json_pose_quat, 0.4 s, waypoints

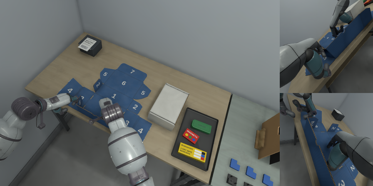R 653 82 22, 0 1 -100, 74 68 0, 55, tips 21 6 153, 21 109 155, 9 54 93. L 586 274 48, 30 -1 -96, -89 37 -28, 16, tips 24 -32 133, 26 -83 135, 8 -54 93. Base. Camera 284 -232 987, 52 18 -84, 45 -89 8
{"right": {"position": [0.653, 0.082, 0.022], "rotation": [0.002, -0.403, -0.915, -0.003], "gripper": 0.055, "thumb": [0.021, 0.006, 0.153], "index": [0.021, 0.109, 0.155], "middle": [0.009, 0.054, 0.093]}, "left": {"position": [0.586, 0.274, 0.048], "rotation": [0.121, -0.556, 0.818, -0.087], "gripper": 0.016, "thumb": [0.024, -0.032, 0.133], "index": [0.026, -0.083, 0.135], "middle": [0.008, -0.054, 0.093]}, "base": [0.000, 0.000, 0.000]}

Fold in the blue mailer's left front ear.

{"right": {"position": [0.651, 0.081, 0.006], "rotation": [0.000, -0.400, -0.916, -0.007], "gripper": 0.040, "thumb": [0.021, 0.014, 0.154], "index": [0.022, 0.106, 0.155]}, "left": {"position": [0.602, 0.223, 0.052], "rotation": [0.123, -0.541, 0.828, -0.084], "gripper": 0.017, "index": [0.025, -0.085, 0.135]}}
